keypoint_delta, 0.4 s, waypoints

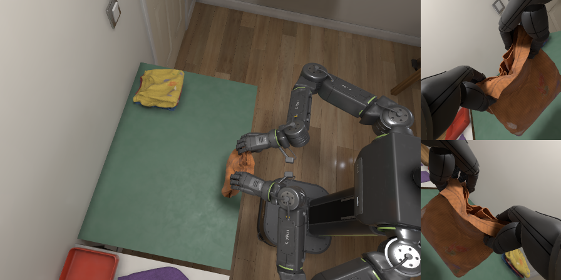R 181 875 289, -31 95 -2, -95 -31 -6, 4, tips 14 37 102, 18 54 105, 3 53 105, -11 52 101, -23 50 92. L 163 877 184, -28 95 13, 85 31 -43, 5, tips 15 -42 101, 17 -59 105, 4 -59 104, -11 -56 101, -23 -58 92. Base. Camera 1155, 6 93 36, 100 -7 0

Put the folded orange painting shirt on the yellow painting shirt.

R502500499492498499501500499t501513494i499490497m500495498r500501500l500500500 L502500497492499505500501501t500489494i500510497m499501499r500501500l499499500 B517480500
